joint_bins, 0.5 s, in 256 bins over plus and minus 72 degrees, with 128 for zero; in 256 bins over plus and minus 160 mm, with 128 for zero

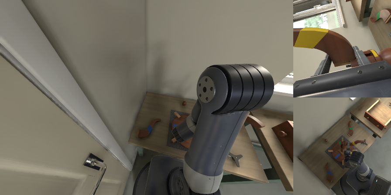R joints -19 30 138 67 -84 75, 395 -103 307, 67 -75 -2, -6 -3 -100, 61. Torso joints 461. Base. Camera 17 174 785, 65 18 -74, 26 -97 0

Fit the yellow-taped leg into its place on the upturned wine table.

128 133 128 127 126 133 120 128 128 128 128
